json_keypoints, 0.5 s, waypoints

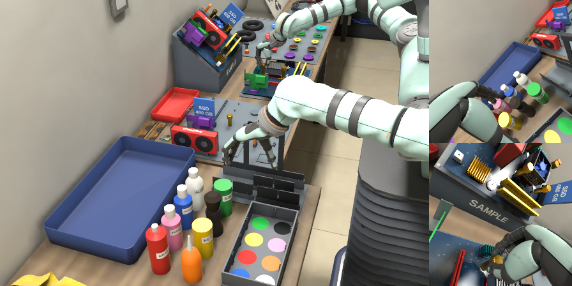R 603 -383 63, 0 1 -100, 86 -50 -1, 10, tips 13 28 104, 20 49 105, 5 51 105. L 424 407 234, -6 0 -100, -100 -1 6, 81, tips 13 10 103, 18 -89 104, 3 -90 105. Base. Camera 216 1151 841, 30 -76 -58, -94 -34 -4
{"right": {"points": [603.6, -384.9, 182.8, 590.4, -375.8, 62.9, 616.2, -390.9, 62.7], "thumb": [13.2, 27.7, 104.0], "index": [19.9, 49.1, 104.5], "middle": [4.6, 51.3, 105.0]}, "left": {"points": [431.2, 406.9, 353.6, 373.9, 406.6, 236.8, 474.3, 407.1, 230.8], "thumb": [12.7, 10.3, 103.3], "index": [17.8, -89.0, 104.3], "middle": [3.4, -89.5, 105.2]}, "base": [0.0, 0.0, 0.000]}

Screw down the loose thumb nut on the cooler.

{"right": {"points": [605.4, -385.7, 183.3, 605.2, -376.0, 63.3, 604.7, -396.0, 63.4], "thumb": [13.3, 28.8, 103.7], "index": [19.8, 48.8, 104.5], "middle": [4.7, 50.7, 105.0]}, "left": {"points": [431.7, 407.2, 353.4, 374.4, 406.8, 236.6, 474.8, 407.3, 230.6]}}
